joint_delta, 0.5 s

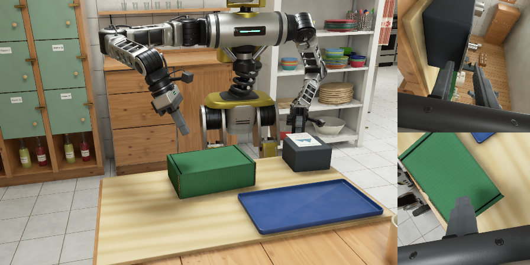R joints 87 64 -93 93 -72 67 -51, 482 -279 966, 11 41 -91, 96 -26 0, 0. L joints -43 31 -23 121 -137 -22 55, 295 137 868, 92 -39 -4, 3 -2 100, 30. Torso joints 442. Base. Camera 1385 -342 1302, -93 11 -36, 12 99 -3

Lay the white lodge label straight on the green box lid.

L552461499484516551480500 B500500500
